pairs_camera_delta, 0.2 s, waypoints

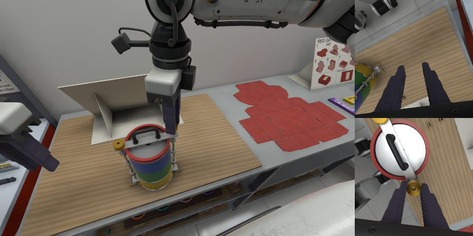R -12 17 376, 0 71 71, 28 -68 68, 26. L -308 106 331, 0 71 71, -100 -2 3, 34. Base. Head -21 45. Camera 533, 0 -71 -71

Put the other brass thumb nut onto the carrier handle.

R: position x=+0 y=+13 z=+13 rotation rx=+0.0 ry=-1.4 rz=-1.4 grip=-16 | L: position x=+1 y=+0 z=+0 rotation rx=-0.2 ry=-0.3 rz=-0.2 | head pan=+0.9 tilt=+0.0
